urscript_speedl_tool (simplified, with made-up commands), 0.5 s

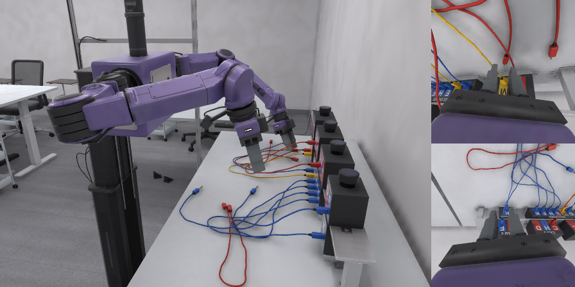R 95 331 704, 28 96 2, -4 -1 100, 26. L 322 532 1299, 34 89 -32, 67 1 74, 26. Base. Camera 1446, -1 37 93, 100 1 0

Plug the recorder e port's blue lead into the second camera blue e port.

right: speedl(in_tool([0.000, 0.000, 0.000, 0.00, 0.00, 0.00]), a=5)
right: rq_move(185)
left: speedl(in_tool([0.006, -0.022, 0.058, 0.00, 0.00, 0.00]), a=5)
left: rq_move(204)
set_base([0.000, 0.000, 0.000])
